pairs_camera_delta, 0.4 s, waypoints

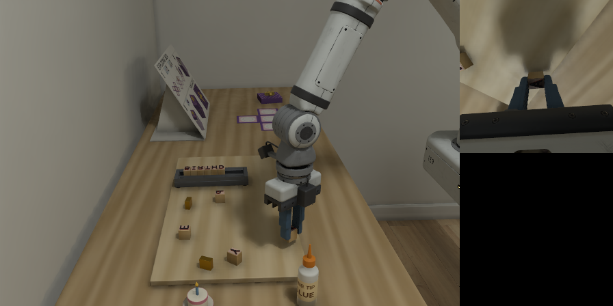R 124 156 856, 2 92 40, 78 -27 57, 23. Base. Camera 543, -2 -92 -40

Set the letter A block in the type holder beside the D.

position x=-29 y=-75 z=+41 rotation rx=+0.0 ry=-10.9 rz=-5.1 grip=-10 | base forward=+0 left=+0 turn_left=+0.0
